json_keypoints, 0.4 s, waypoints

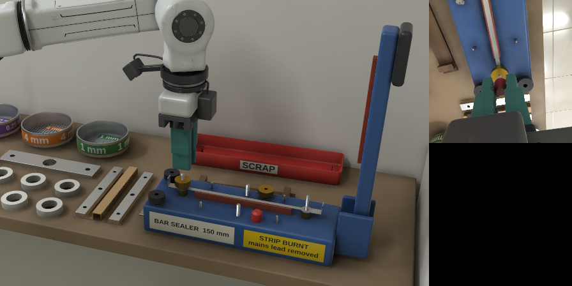R 771 -294 119, 0 0 -100, -98 17 0, 15. Camera -92 -416 618, 88 8 -48, 10 -99 3
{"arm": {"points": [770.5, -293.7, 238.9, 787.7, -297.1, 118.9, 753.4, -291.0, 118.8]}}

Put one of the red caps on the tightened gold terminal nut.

{"arm": {"points": [771.9, -289.4, 228.9, 782.1, -291.4, 108.9, 762.4, -288.0, 108.8]}}
